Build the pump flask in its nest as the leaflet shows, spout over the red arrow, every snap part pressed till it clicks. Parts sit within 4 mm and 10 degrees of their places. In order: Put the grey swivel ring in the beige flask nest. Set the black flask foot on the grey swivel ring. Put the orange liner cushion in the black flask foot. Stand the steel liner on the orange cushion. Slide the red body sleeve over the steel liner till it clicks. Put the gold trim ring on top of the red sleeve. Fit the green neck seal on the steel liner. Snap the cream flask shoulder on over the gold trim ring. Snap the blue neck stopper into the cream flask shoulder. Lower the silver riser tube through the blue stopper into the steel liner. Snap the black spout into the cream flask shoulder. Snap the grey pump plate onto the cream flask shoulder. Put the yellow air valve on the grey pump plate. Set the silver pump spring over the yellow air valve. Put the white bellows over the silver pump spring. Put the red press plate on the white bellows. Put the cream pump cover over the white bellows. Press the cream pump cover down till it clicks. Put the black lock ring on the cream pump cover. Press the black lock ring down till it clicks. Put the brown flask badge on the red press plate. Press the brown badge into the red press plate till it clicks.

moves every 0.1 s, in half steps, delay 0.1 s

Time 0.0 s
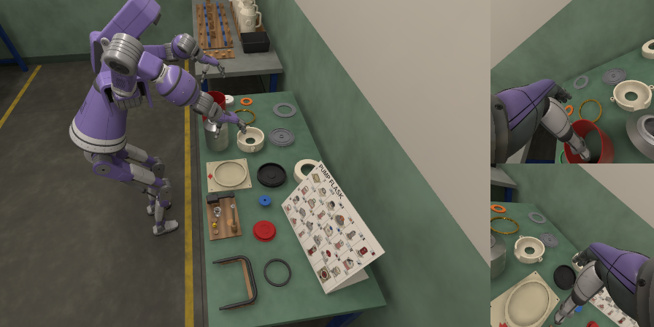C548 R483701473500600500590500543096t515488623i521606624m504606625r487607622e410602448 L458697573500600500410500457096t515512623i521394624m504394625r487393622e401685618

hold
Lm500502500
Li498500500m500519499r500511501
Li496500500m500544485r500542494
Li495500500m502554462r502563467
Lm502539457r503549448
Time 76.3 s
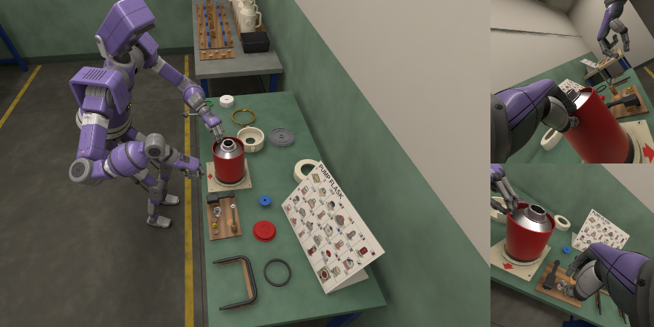C548 R446723431501600500600499506017t515531624i524563626m506563625r490541566e353701417 L468731494535584458449555567000t515460624i523445625m507446625r490457556e416724599

Lt501485495i499509497m498512494
L499510498
L499510498501500502500t501489496i499507497m500509495
Lt500496499i499503499m501504498
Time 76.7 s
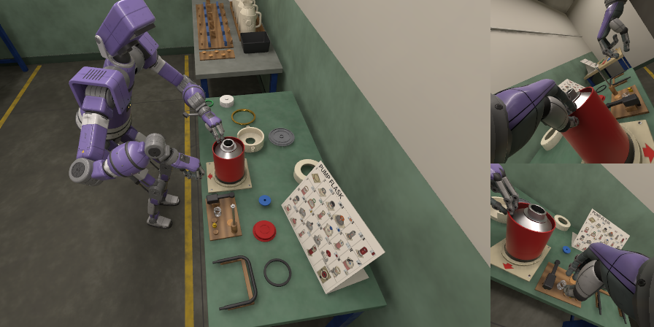C548 R446723431501600500600499506017t515531624i524563626m506563625r490541566e353701417 L468731493535584458449555567000t515460624i524445626m504446625r490457556e416724599

L498508501t500501500i499500500m501500500
L497504502t500502500i499499500m500499500
L497502502t500503500i500499500m501499500
Lt500503500i500499499m501499499
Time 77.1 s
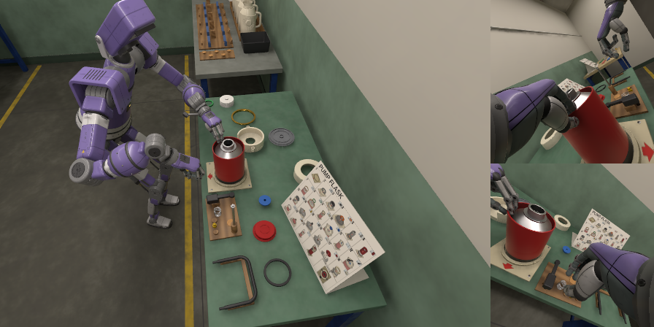C548 R446723431501600500600499505017t515531624i524563626m506563625r490541566e353701417 L468731494535584458449554567003t515461624i523442626m506443626r490457556e416724599

L497500502t500504500i500497499m500497499
Li500497499m500497499
hold
Li500499500
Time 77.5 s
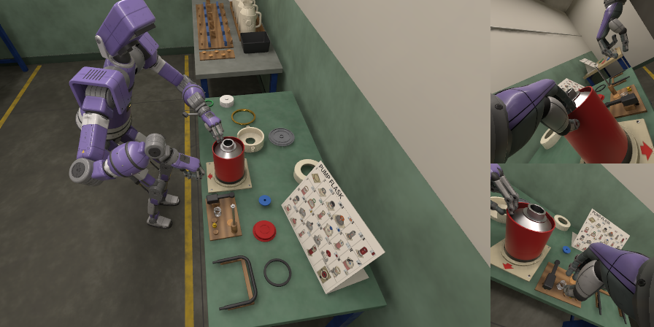C548 R446723431501600500600499506017t515531624i524563626m506563625r490541566e353701417 L467731494534584458449554567011t515465624i523439625m507439625r490457556e416724599

hold
L500496500i500501500m500501500
L500480500t500501500m500500501r500501503
L501462502t500505500i500497500m500496500r500503506
L502458515503496501500t500507500i500495500m500494500r500503507
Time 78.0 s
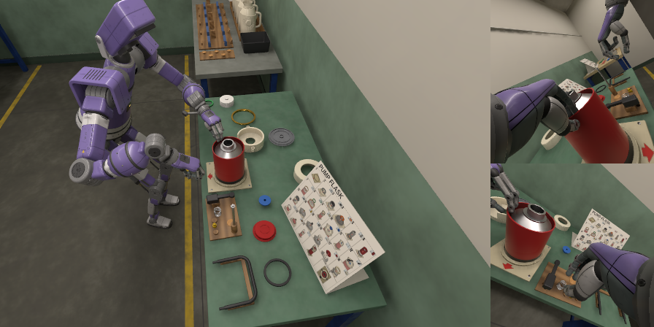C548 R446723431501600500600499506017t515531624i524563626m506563625r490541566e353701417 L467729494534584458449554567012t515466624i523439625m507439625r490457558e416724599

L505468535505492504500t500506501r500501505
L509494563506486506500r500500504
L512520590507482507500
L512534601508478509500
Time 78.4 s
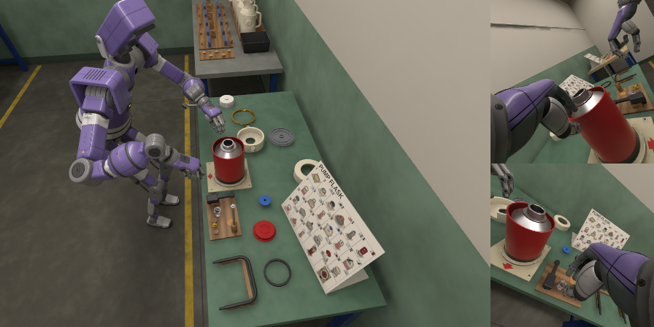C548 R446723431501600500600499506017t515531624i524563626m506563625r490541566e353701417 L469725504535587464442550564024t515473625i523434625m507434625r490459565e418722603

L514536600509478511500e469490567
L514538597509478511500e471486566
L516542599509478511500e467484564
L514542600509478511500e465484560
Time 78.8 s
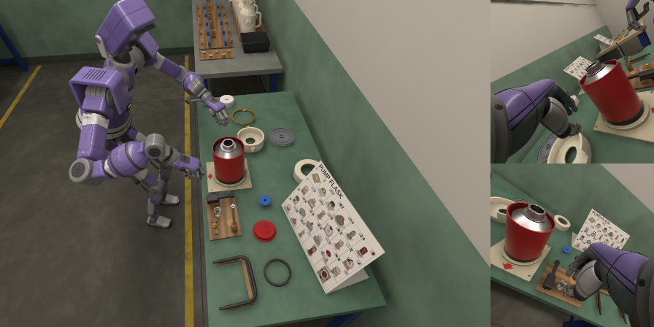C548 R446723431501600500600499506017t515531624i524563626m506563625r490541566e353701417 L472734530532592477427540555024t515473625i523434625m507433625r490459566e408719621

L513540598509478511500e466482555
L513542596508478512500e467480552
L516542596506478510500e469476548
L516542599506478510500
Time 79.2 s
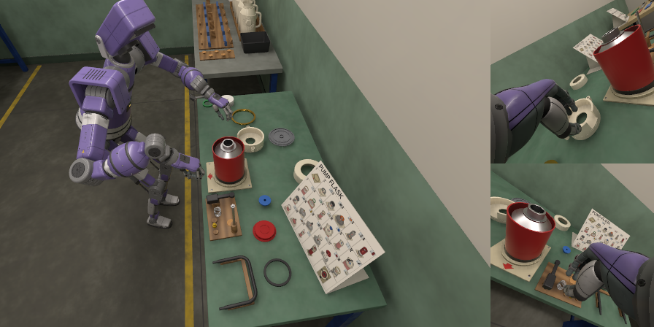C548 R446723431501600500600499506017t515531624i524563626m506563625r490541566e353701417 L474742549528595485417532546024t515473625i523434625m507433625r490459566e402716630

L514542597506478513500
L516546599506478513500
L514546597506478513500
L514544597503478512500
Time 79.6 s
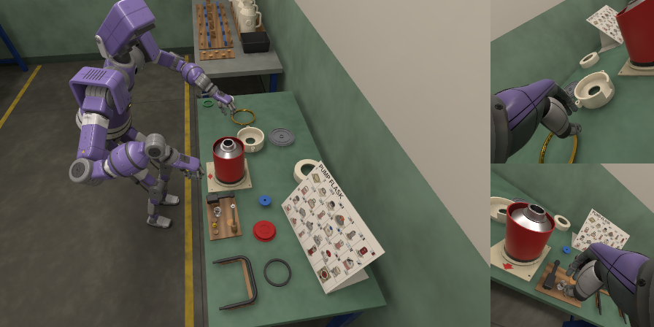C548 R446723431501600500600499506017t515531624i524563626m506563625r490541566e353701417 L476752571521597493408522532024t515473625i523434625m507433625r490459566e396710640

L513546596503478512500
L514550593503478512500
L514552586503480512500
L509550556503486508500e499498503
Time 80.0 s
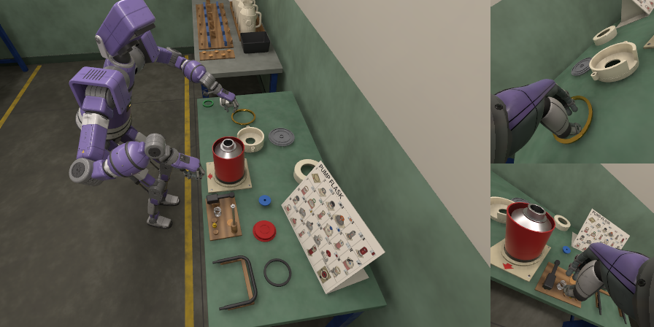C548 R446723431501600500600499506017t515531624i524563626m506563625r490541566e353701417 L479764594511599498402511515024t515473625i523434625m507433625r490459566e391705645

L503546527502492503500
L501526509
hold
L500500500500500500500
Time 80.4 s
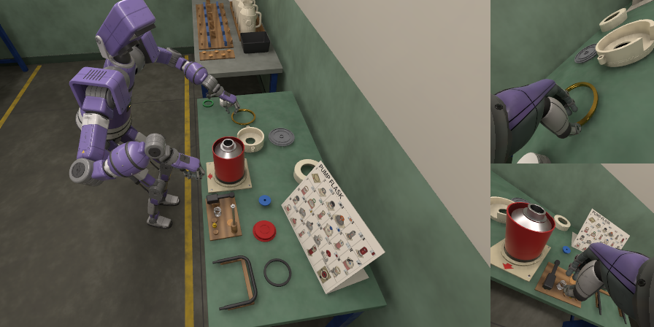C548 R446723431501600500600499506017t515531624i524563626m506563625r490541566e353701417 L479770598510600499401510512024t515473625i523434625m507433625r490459566e391706644

R500500500
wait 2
L502514499
L503528501
L502532499
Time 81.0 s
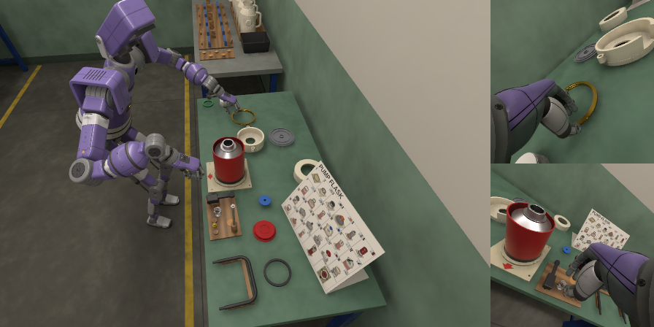C548 R446723431501600500600499506017t515531624i524563626m506563625r490541566e353701417 L480772598510600499401510512024t515473625i523434625m507433625r490459566e391707644

L500530500
L500520500
hold
hold
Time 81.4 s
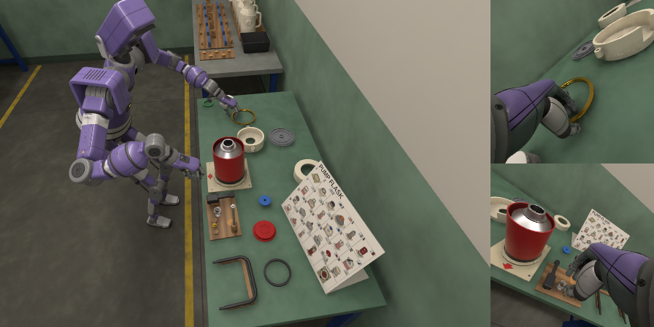C548 R446723431501600500600499506017t515531624i524563626m506563625r490541566e353701417 L480777598510600499401510512024t514473624i523434625m507433625r490459566e391710642

Lt501496500i501501500m500503500
Lt501494500i501504500m500505500
Lm500505500
Lt501493499i500504500m500505500
Lt501493499i500504500m500505500
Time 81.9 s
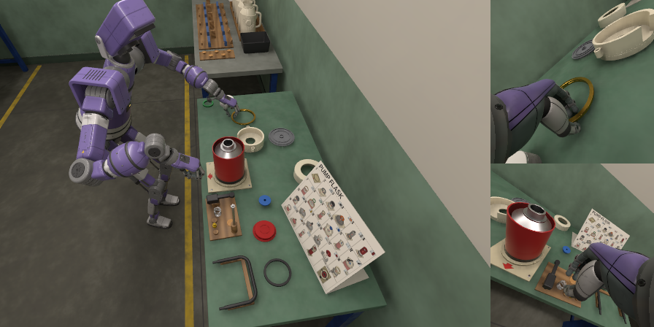C548 R446723431501600500600499506017t515531624i524563626m506563625r490541566e353701417 L480777598509600499401509512017t514470625i524438625m507438625r490459566e391710642

Li500504500m500505500
Lt501495500i500504500m500505500
Li500504500m500505500
Lt501500500i500504501m499500500
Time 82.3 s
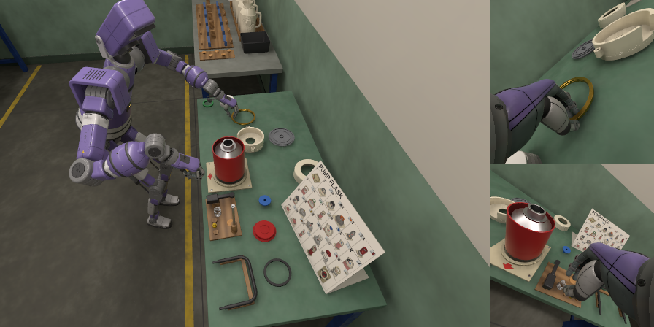C548 R446723431501600500600499506017t515531624i524563626m506563625r490541566e353701417 L480777598510600499401510512009t515466625i524442625m507443626r490459566e391710642

Lt501497499i499500500m499502499
Lt501490497i499503498m499505497r500500499
Lt502484495i498505497m500508496r500500497
Lt502480493i498508497m500509496
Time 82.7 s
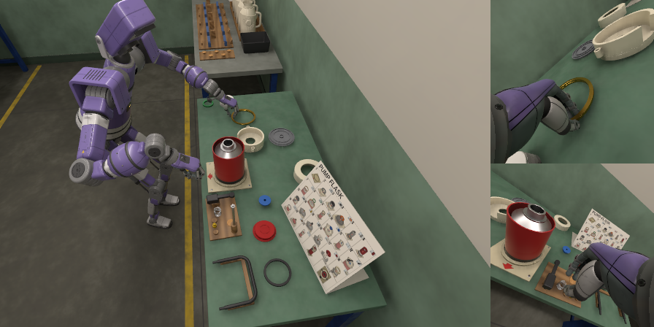C548 R446723431501600500600499506017t515531624i524563626m506563625r490541566e353701417 L480777598510600499401510512007t515466625i524443625m506444626r490459565e391710642

Lr500500497
Lt502482494r500500497
L500500500
L500482496r500499497
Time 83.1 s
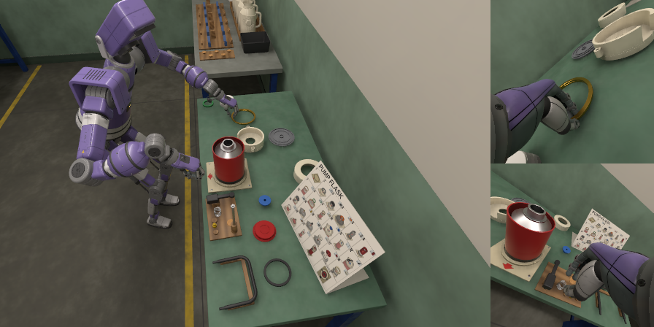C548 R446723431501600500600499506017t515531624i524563626m506563625r490541566e353701417 L480777598510600499401510512005t515464624i523444625m507445625r490459561e391710642

L500458488
L497436466500502500500
L492426446500504500500t501483494m498510495r500499497
L492420432500504500500
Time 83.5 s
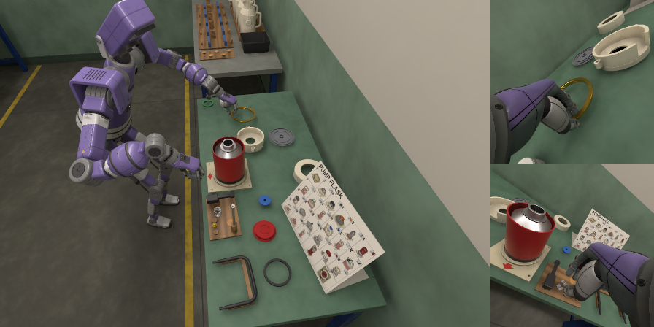C548 R446723431501600500600499506017t515531624i524563626m506563625r490541566e353701417 L479767593510600499401510513005t515464624i523443625m507444626r490458558e392708643

L491424425500504500500
L491426423500506500500
L488430422500506500500e542510469
L488432418e547512458
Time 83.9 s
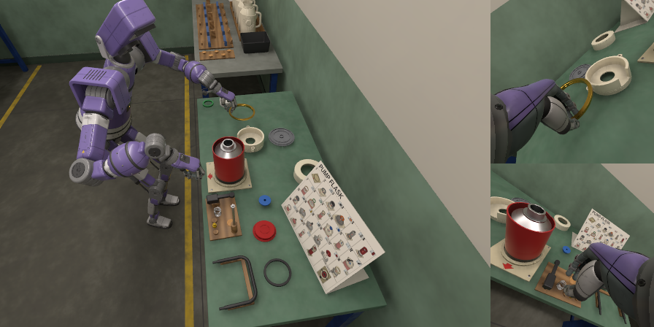C548 R446723431501600500600499505017t515531624i524563626m506563625r490541566e353701417 L477750576510599499402510516005t515464624i523443625m505445626r490458556e398710639

L488434418500504500500
L488436413500506500500
L488440413500506500500
L486442411499506498500
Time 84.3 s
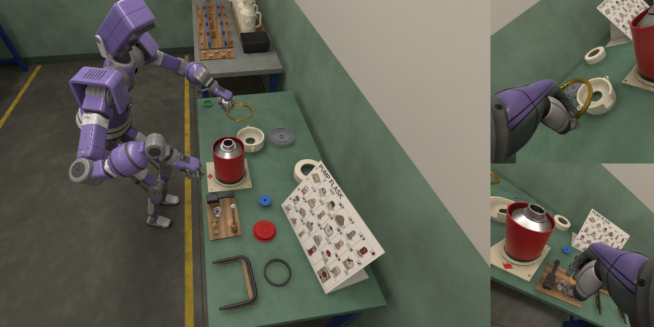C548 R446723431501600500600499505017t515531624i524563626m506563625r490541566e353700417 L475736558510599498403510520005t515464624i523443625m505445626r490458556e409713629

L486444411500506500500t500483494i499508497r500499500
L486446407500506500500e559496418
L486450407500506500500
L486452407500506500500
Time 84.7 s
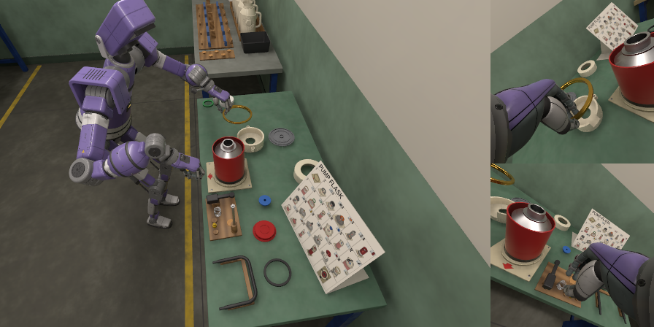C548 R446723431501600500600499505017t515531624i524563626m506563625r490541566e353700417 L472724538511599498404511524005t514464624i523444625m505444626r490457556e422714611

L484454404497508499500
L482460405499508498500
L483464402500506500500e537464417
L482468398500508500500e544440427
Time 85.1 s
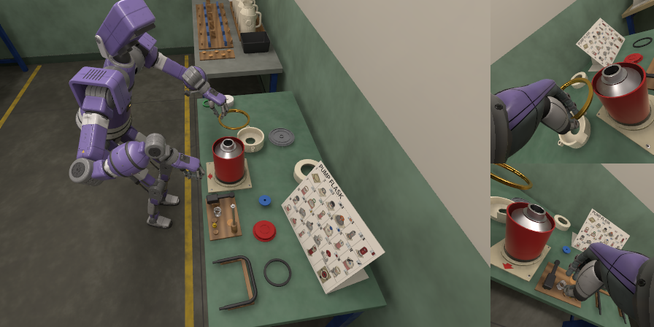C548 R446723431501600500600499505017t515531624i524563626m506563625r490541566e353700417 L468713514511599497405511529005t514464624i523444625m505444626r490457556e433708587

L481476396499508498500e540428437
L481488399497508499500e532430439
L481502403498508501500e518446439
L486526426498506501500e501484452
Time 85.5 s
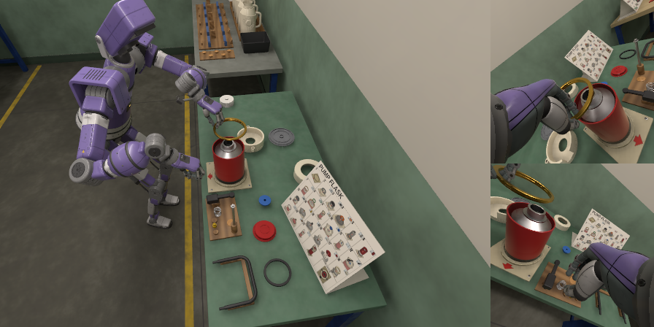C548 R446723431501600500600499505017t515531624i524563626m506563625r490541566e353700417 L465711492511599497407511535005t514464624i523444625m505444626r490457556e440694572

L491546452497506499500e490512473
L496556479
L498548494
L501528502
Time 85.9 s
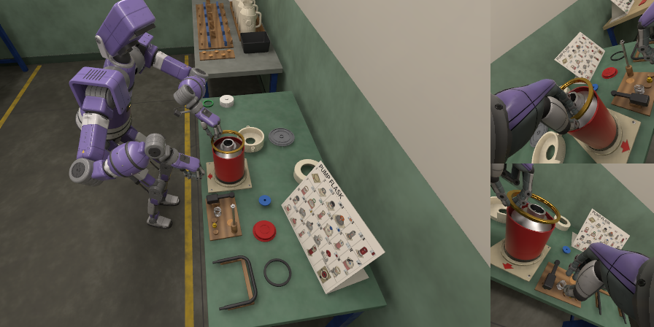C548 R446723431501600500600499506017t515531624i524563626m506563625r490541566e353701417 L464721485511599496408512537005t514464624i523444625m505444626r490457556e438697569

hold
hold
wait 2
L500504500
L500508500502500499500
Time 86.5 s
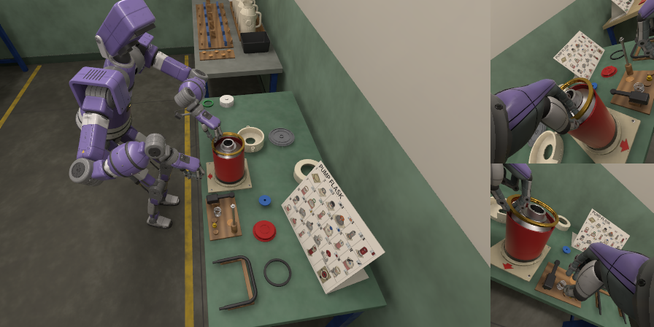C548 R446723431501600500600499506017t515531624i524563626m506563625r490541566e353701417 L464722485511599495408512537005t514464624i523444625m505444626r490457556e438698570

L500510500
L497508499503500501500
L498510501503500501500t500484494m500510495
L500510500
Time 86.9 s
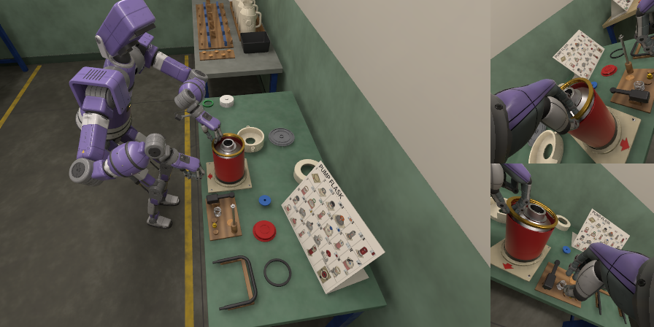C548 R446723431501600500600499506017t515531624i524563626m506563625r490541566e353701417 L463724485511599497408511537005t514464624i523444625m505444626r490457556e438699569

L500510500502500499500
L500510500
L500510500
L500510500
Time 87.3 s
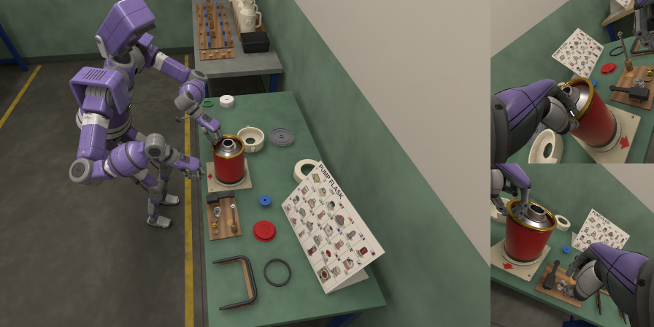C548 R446723431501600500600499506017t515531624i524563626m506563625r490541566e353701417 L463726485511599498408511538005t513464624i523444625m506444626r490457556e437700569

L500508500
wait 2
Lt501487496i499505498m500507497
Lt500496499i500502499m500502499
Lt500501500i500499500m500499500
Lt500501500i500499500
Lt500502500i500498500m500498500
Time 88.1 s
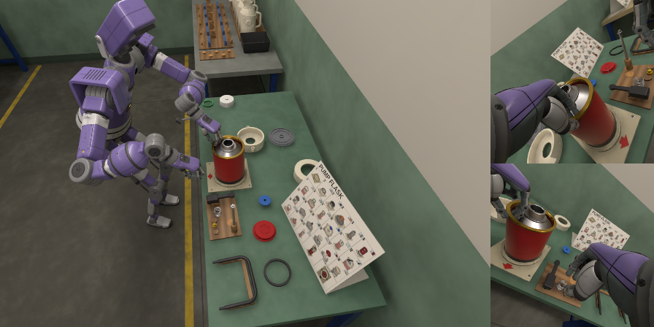C548 R446723431501600500600499506017t515531624i524563626m506563625r490541566e353701417 L463727485511599498408511537009t513467624i523442625m506443626r490457556e437700570

Lt500502500i500498500m500498500
Lt500504500i500496500m500496500
Lt500502500i500497500m500495500r500501502
Lt501500500r500501505
Lm500499500r500501505
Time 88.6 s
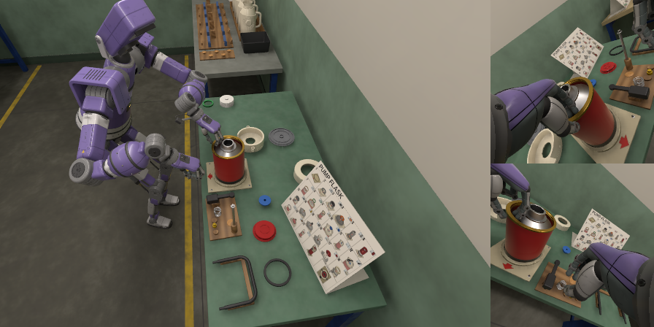C548 R446723431501600500600499506017t515531624i524563626m506563625r490541566e353701417 L463727485511599498408511537016t513470624i523439625m506438626r490457557e437700570

Li500499500r500501505
Lt501500500r500501505
Lr500502504
hold
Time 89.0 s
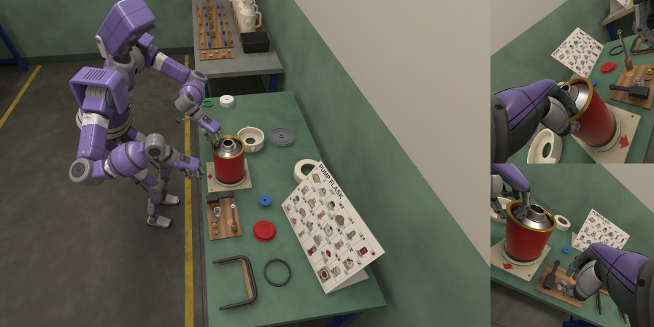C548 R446723431501600500600499506017t515531624i524563626m506563625r490541566e353701417 L463727485511599498408511537016t514469624i523438625m506438626r490459564e437700570

hold
L500478500r500500501
L500454500t500503500i500497500m500497499
L499434503498510497500t500508500i500492500m500492499e517466504
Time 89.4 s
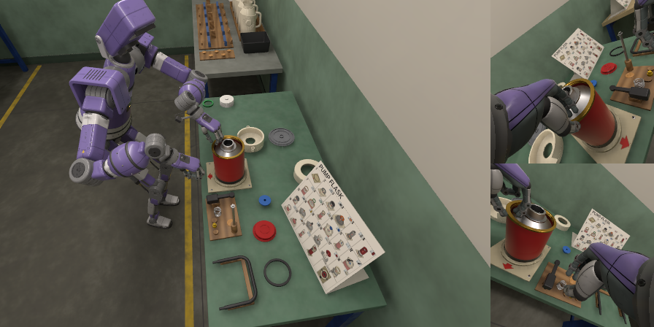C548 R446723431501600500600499506017t515531624i524563626m506563625r490541566e353701417 L464724485512599498408512537016t515469624i523438625m506438626r490460566e437700569

L500422507497520495500t500513500i500487500m500487500e522460519
L500406512495528492500t500516500i500484500m500484500e523458528
L501394516494534490500t500517500i500483500m500483500e520456532
L500392526494534490500t500518500i500483500m500482500e520456542
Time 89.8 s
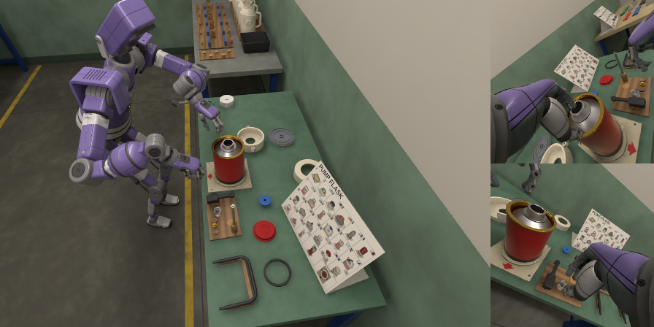C548 R446723431501600500600499506017t515531624i524563626m506563625r490541566e353701417 L464706487516598493416518552048t515484625i523422625m506422625r490460566e441692573

L499398536493530493500t500517500i500484500m500484500e516458547
L501404549494528494500e512462556
L501408558494528494500
L501418573492526495500
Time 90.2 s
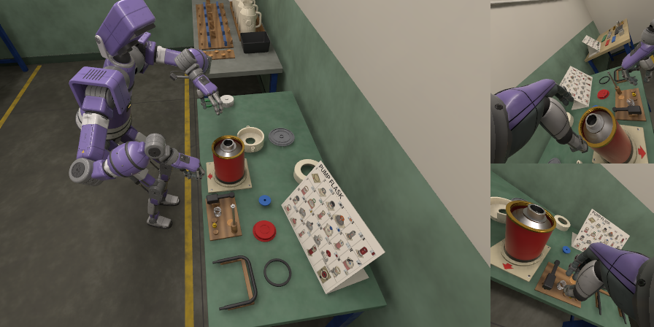C548 R446723431501600500600499506017t515531624i524563626m506563625r490541566e353701417 L464681497520597483433526570086t514504625i523403625m506403625r490460566e445681586

L500430585493524497500
L497450596496520498500
L497466606496520498500
L496486609496518498500
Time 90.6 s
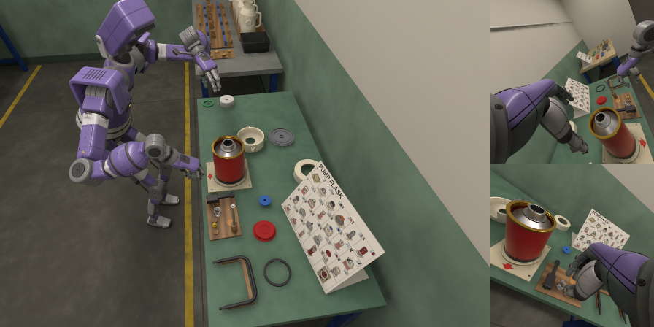C548 R446723431501600500600499506017t515531624i524563626m506563625r490541566e353701417 L463669517519595475447531579086t515504625i523403625m506403625r490460566e442680605

L494502610497516499500
L493518609498514501500
L492528607498512501500
L490538608499510503500
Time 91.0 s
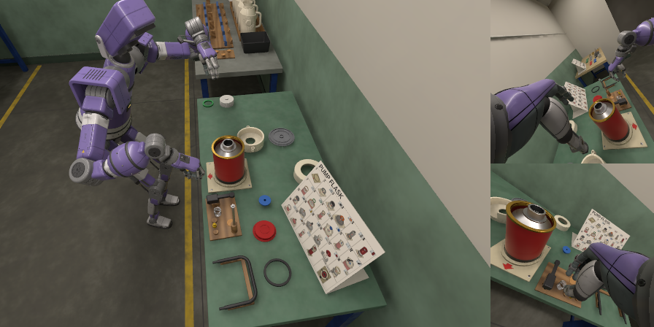C548 R446723431501600500600499506017t515531624i524563626m506563625r490541566e353701417 L461671541518594471457534583086t515504625i523403625m506403625r490460566e429686627

L490546604499508503500
L489556599502506503500
L488560593502504503500
L487564588502502503500
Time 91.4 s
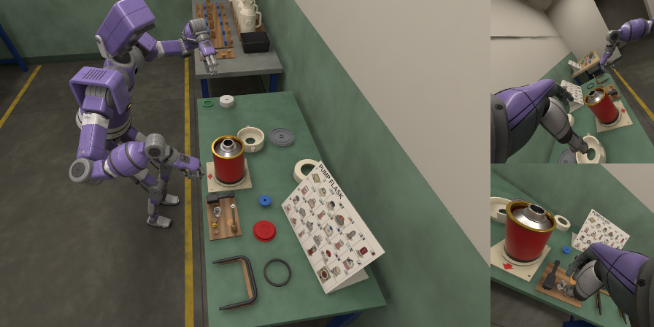C548 R446723431501600500600499506017t515531624i524563626m506563625r490541566e353701417 L458680560516594470460534585086t515504625i523403625m506403625r490460566e413690641

L486568587504500502500e403514545
L484572586507498503500e412532525
L484574583e421548505
L485578581506496506500e426554495
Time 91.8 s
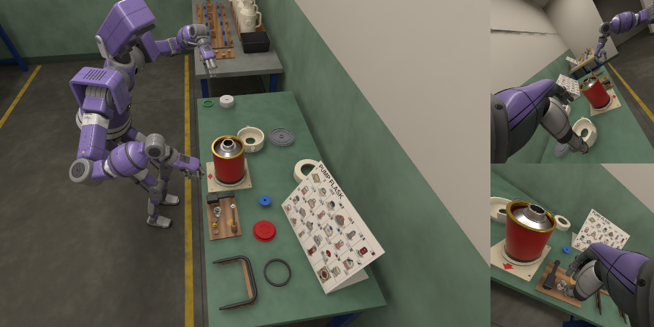C548 R446723431501600500600499506017t515531624i524563626m506563625r490541566e353701417 L454694579515595471460532586086t515504625i523403625m506403625r490460566e392694651

L484580579509494506500
L483580575509492506500
L483586575509488506500
L483586570510486505500
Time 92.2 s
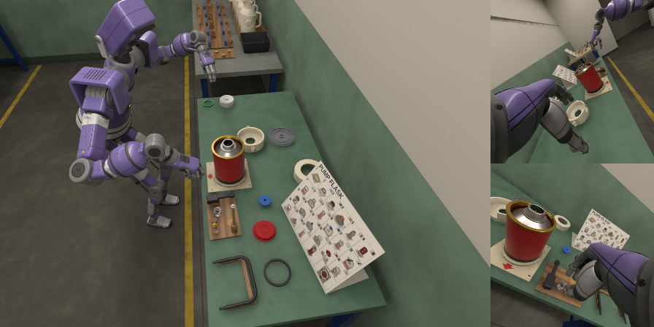C548 R446723431501600500600499506017t515531624i524563626m506563625r490541566e353701417 L450711596513596476455528585086t515504625i523403625m506403625r490460566e376705649

L481588567510486505500
L481590564510484508500
L481590564510482508500
L483588558511482507500
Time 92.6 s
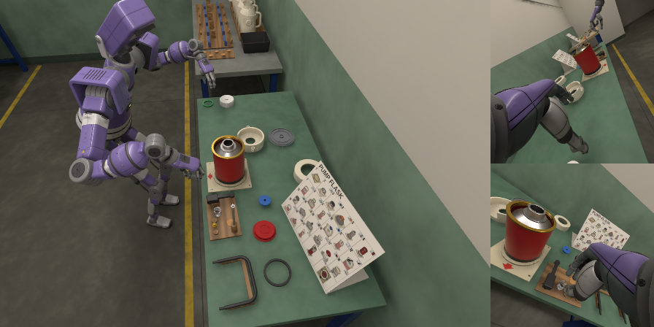C548 R446723431501600500600499506017t515531624i524563626m506563625r490541566e353701417 L446731610511598483444520581086t515504625i523403625m506403625r490460566e362713644

L480592558513480509500
L482592557512478511500
L481592552512476511500
L482592547511474510500
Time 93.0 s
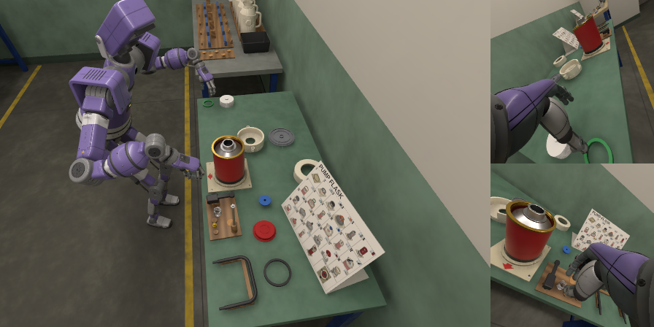C548 R446723431501600500600499506017t515531624i524563626m506563625r490541566e353701417 L441751623506600493431509572086t515504625i523403625m506403625r490460566e353716639

L484590541511474510500
L489576528508480509500
L494558513505490504500
L499530503
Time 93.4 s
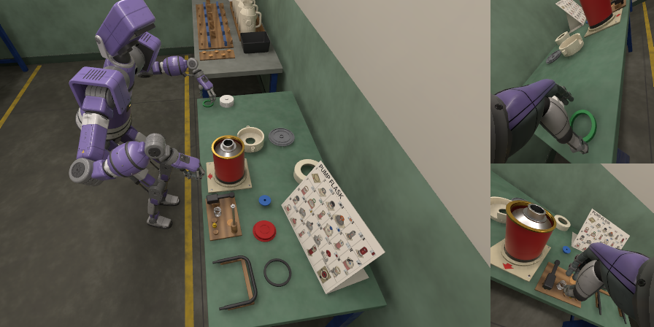C548 R446723431501600500600499506017t515531624i524563626m506563625r490541566e353701417 L438769631500600499420500560086t515504625i523403625m506403625r490460566e349719635

hold
hold
hold
hold
L503510501
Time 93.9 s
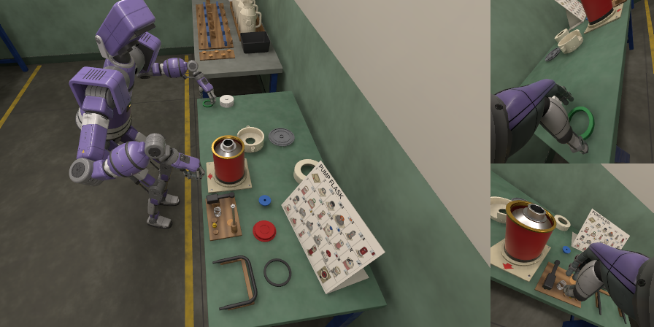C548 R446723431501600500600499506017t515531624i524563626m506563625r490541566e353700417 L438771631500600500420500560086t515504625i523403625m506403625r490460566e349720634

L506520501500498500500
L506524501
L501524502
L500514500
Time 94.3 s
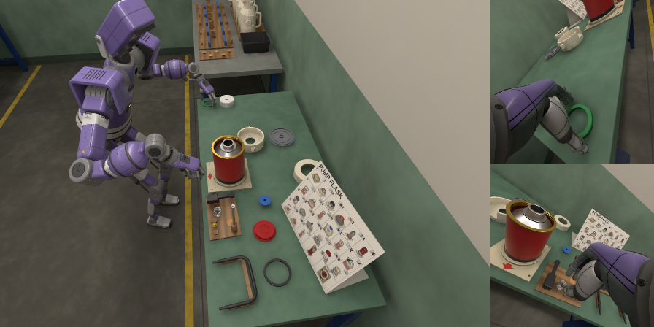C548 R446723431501600500600499506017t515531624i524563626m506563625r490541566e353700417 L439775631500600500420500559086t515504625i523403625m506403625r490460566e350721633

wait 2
Lt500498500i500503500m500503500
Lt500496500i500506500m500505500
Lm500505500
Lt500497500i500506500m500505500
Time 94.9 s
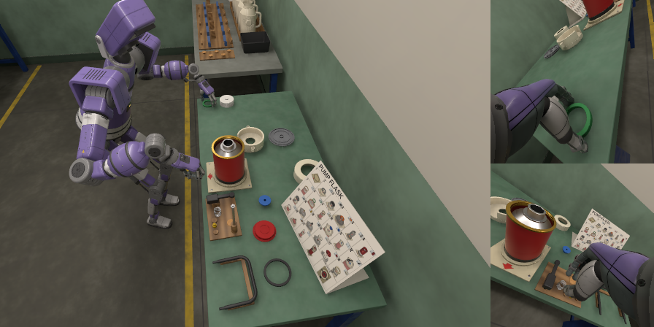C548 R446723431501600500600499506017t515531624i524563626m506563625r490541566e353700417 L439777631500600500420500559081t515502625i523406625m506406625r490460566e350721633

Lt500497500i500506500m500505500
Lt500497500i500506500m500505500
Lt500497500i500505500m500505500
Lt500497500i500505500m500505500
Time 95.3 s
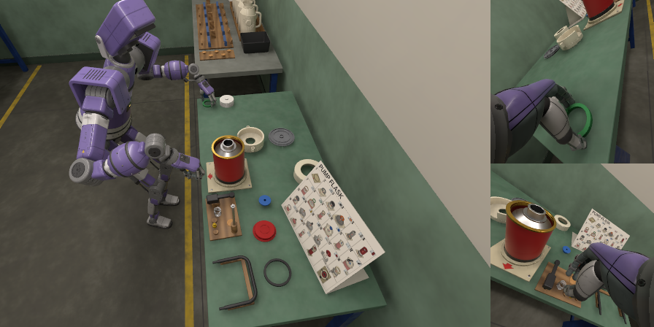C548 R446723431501600500600499506017t515531624i524563626m506563625r490541566e353701417 L439776631500600500420500559069t515497625i523414625m506413625r490460566e350721633

Lt500502500i500501500m500505500
Lm500501500
Lt500494500i500502500m500501500r500500499
Lt501488500i500506500m500504499r500500497
Lt501484500i500508500m500507499
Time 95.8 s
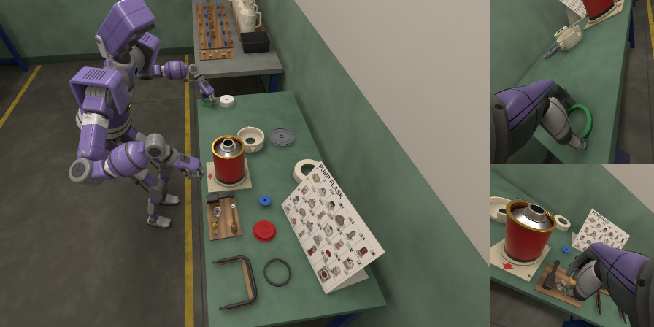C548 R446723431501600500600499506017t515531624i524563626m506563625r490541566e353701417 L439776631500600500420500559066t515497625i524416625m506416625r490460566e350721633

Lr500500497
Lt500485500i499509500m500508499r500500497
L500498500
L501480494500502500500r500500497
